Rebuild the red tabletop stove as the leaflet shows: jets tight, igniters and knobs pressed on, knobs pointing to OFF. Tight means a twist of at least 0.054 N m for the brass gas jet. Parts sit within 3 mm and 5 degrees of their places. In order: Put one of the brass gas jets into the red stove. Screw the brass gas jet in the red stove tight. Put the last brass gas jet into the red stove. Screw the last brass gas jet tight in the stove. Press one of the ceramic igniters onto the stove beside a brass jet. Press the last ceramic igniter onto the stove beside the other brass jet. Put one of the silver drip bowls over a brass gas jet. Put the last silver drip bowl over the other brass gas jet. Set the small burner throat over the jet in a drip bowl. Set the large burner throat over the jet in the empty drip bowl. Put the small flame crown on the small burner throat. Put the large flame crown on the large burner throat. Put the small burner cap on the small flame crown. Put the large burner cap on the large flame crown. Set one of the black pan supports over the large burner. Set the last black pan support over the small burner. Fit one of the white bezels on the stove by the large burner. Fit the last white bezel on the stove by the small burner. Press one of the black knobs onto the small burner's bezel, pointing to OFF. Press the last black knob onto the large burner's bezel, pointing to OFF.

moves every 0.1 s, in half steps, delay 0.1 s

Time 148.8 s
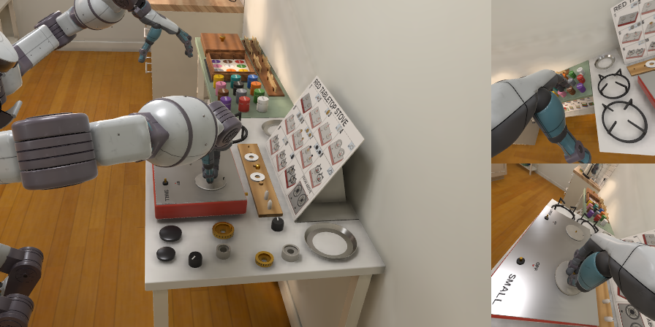C533 R493689530500600500503500600002t520546653i532562652m509575656e436607413 L446652647500600500414500449119t522529642i530355644m506355645e338651692

R503502500500464500500t500495500i501508501m500504500e525548503
R504502501500426500500t501492500i501515502m500506499
R506504500501402501500t501493500i501515502
R504502501500388503500t501497500i500508501m500500499e561556585
R503500503499378501500i500501501
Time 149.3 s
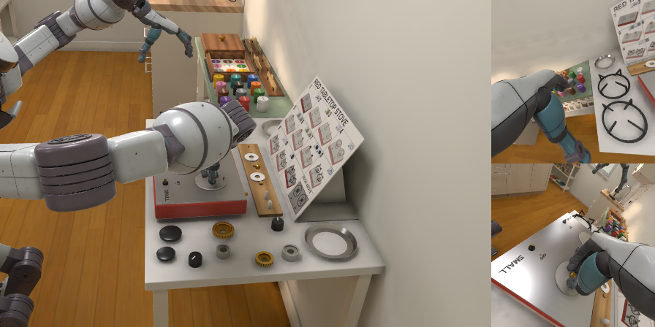C533 R493689530501600500460500591019t521539653i533576654m509580655e443619417 L446652647500600500414500449119t522529642i530355644m506355645e338651692

R501498507497376500500t501501500i500501500m500500499
R501500504496376501500t501508499i500498500m500498499e543518626
R501500504496376501500t500500501i500499500m500499500
R501500504496380501500t500502501i500496501m500497501e517498601
R499500504494384500500t500502501i500496500m500497501
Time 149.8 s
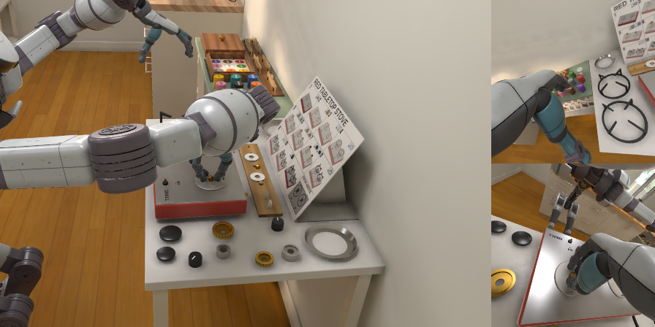C533 R494690530500600502400500493016t522541653i533577654m509578654e456626450 L446653648500600500414500449119t522529642i530355644m506355645e338651692

R499498504496406499500t500504500i500495500m500496500e501474561
Rt500505500i500494500m500495500e495468535
R499500499497492500500t499500500i500495500m500495500
R500502497497508500500i500494500m500495500e494482506
R501502499497526500500i500494500m500495500
